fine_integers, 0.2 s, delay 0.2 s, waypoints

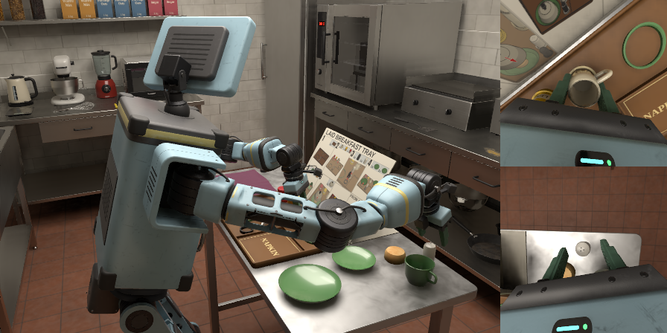R 710 -329 95, 41 11 -90, 25 -97 0, 61. L 492 59 42, 16 -19 -97, -75 -66 0, 46. Base. Camera -155 -1157 742, 33 87 -36, 93 -36 -3
71033,-32901,9544,-29884,-3744,-6693,6095,49171,5910,4207,27479,-12514,3421,4649,0,0,0

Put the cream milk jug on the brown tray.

71479,-32213,6929,-29883,-3745,-6692,6094,49132,5945,3912,27513,-12382,3353,5994,-6,22,0
